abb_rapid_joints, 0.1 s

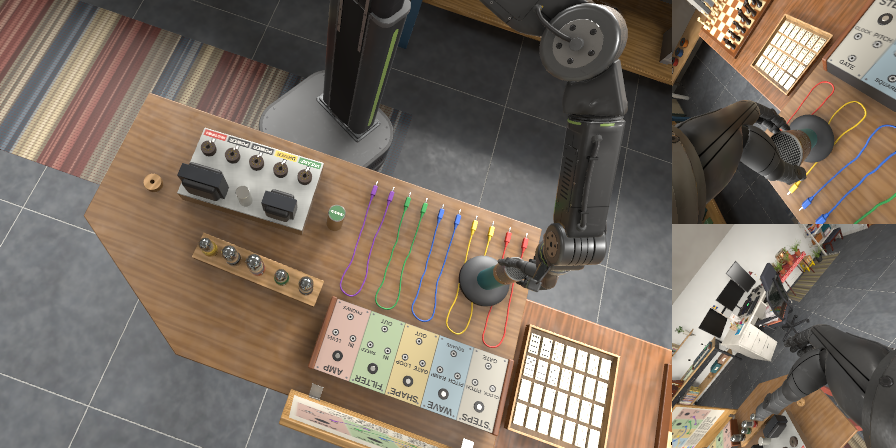R joints 41 47 -13 109 78 -66 88, 563 -187 1291, 15 96 -25, 91 -23 -35, 81, tips 13 -10 103, 18 89 104, 3 90 105, -11 90 102, -24 88 86. L joints 27 99 -82 58 123 -48 61, 197 736 973, 15 -45 -88, 30 -83 47, 50, tips 12 -4 105, 20 -67 105, 5 -68 105, -8 -34 52, -17 -33 46. Torso joints 856. Base. Camera 600 570 1821, -23 -16 -96, -75 66 7
T_ROB_R: MoveAbsJ [41.2,47.4,-13.5,109.3,77.8,-65.5,88.5], vmax, fine, tool0;
T_ROB_R: g_MoveTo 80.6;
T_ROB_R: Set_thumb [12.5,-10.4,103.3];
T_ROB_R: Set_index [17.8,89.0,104.3];
T_ROB_R: Set_middle [3.3,89.6,105.3];
T_ROB_R: Set_ring [-10.6,89.9,102.2];
T_ROB_R: Set_little [-23.6,87.9,85.8];
T_ROB_L: MoveAbsJ [26.9,99.0,-81.6,58.4,123.3,-47.7,60.6], vmax, fine, tool0;
T_ROB_L: g_MoveTo 50.3;
T_ROB_L: Set_thumb [12.3,-4.3,104.7];
T_ROB_L: Set_index [20.1,-66.6,105.3];
T_ROB_L: Set_middle [4.8,-67.7,105.5];
T_ROB_L: Set_ring [-8.0,-33.6,51.6];
T_ROB_L: Set_little [-17.3,-33.5,46.3];
Set_torso [856.3];
Set_base [0.0,0.0,0.0];

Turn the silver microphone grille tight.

T_ROB_R: MoveAbsJ [41.2,47.4,-13.5,109.2,77.7,-65.5,88.5], vmax, fine, tool0;
T_ROB_L: MoveAbsJ [32.3,97.3,-85.2,54.6,129.3,-45.7,15.4], vmax, fine, tool0;
T_ROB_L: g_MoveTo 35.6;
T_ROB_L: Set_thumb [12.6,-16.0,104.7];
T_ROB_L: Set_index [19.7,-61.2,104.7];
T_ROB_L: Set_middle [5.1,-60.1,103.7];
T_ROB_L: Set_ring [-8.1,-33.6,49.8];
T_ROB_L: Set_little [-17.3,-33.2,44.6];
Set_base [-0.1,0.0,0.0];
